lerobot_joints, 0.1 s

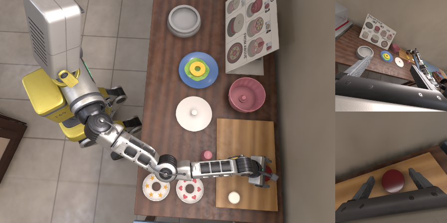R joints 59 60 -36 44 -132 53 19, 560 -706 61, 54 -45 -71, -65 -76 0, 94. L joints 46 85 20 112 -50 83 20, 306 292 435, 61 -70 -37, -60 -71 36, 110. Torso joints 361. Base. Camera 197 -490 1109, 12 22 -97, 87 -49 -1
{"right_j1.pos": 58.9, "right_j2.pos": 60.2, "right_j3.pos": -36.4, "right_j4.pos": 44.0, "right_j5.pos": -132.4, "right_j6.pos": 53.1, "right_j7.pos": 19.2, "right_grip.pos": 85, "left_j1.pos": 46.4, "left_j2.pos": 85.4, "left_j3.pos": 20.0, "left_j4.pos": 111.9, "left_j5.pos": -49.7, "left_j6.pos": 82.5, "left_j7.pos": 20.4, "left_grip.pos": 100, "t1.pos": 361.3, "forward.pos": 0.0, "left.pos": 0.0, "turn_left.pos": 0.0}

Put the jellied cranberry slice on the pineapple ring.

{"right_j1.pos": 58.3, "right_j2.pos": 60.0, "right_j3.pos": -36.5, "right_j4.pos": 43.9, "right_j5.pos": -132.5, "right_j6.pos": 52.5, "right_j7.pos": 19.6, "right_grip.pos": 85, "left_j1.pos": 46.4, "left_j2.pos": 85.4, "left_j3.pos": 20.0, "left_j4.pos": 111.9, "left_j5.pos": -49.6, "left_j6.pos": 82.5, "left_j7.pos": 20.4, "left_grip.pos": 100, "t1.pos": 361.2, "forward.pos": 0.0, "left.pos": 0.1, "turn_left.pos": 0.0}
